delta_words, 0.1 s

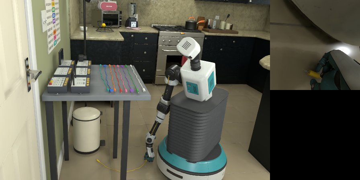R 174 1328 1842, -50 86 12, 68 47 -56, 2, tips 11 38 122, 17 66 108, 6 44 74, -10 40 66, -21 39 60. Base. Camera 1338, 2 34 94, 100 -6 0

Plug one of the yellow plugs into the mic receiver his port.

R down 2 tipaway 0 close 1t500500500i500500500m500500500r500500499l500500499 B500500500
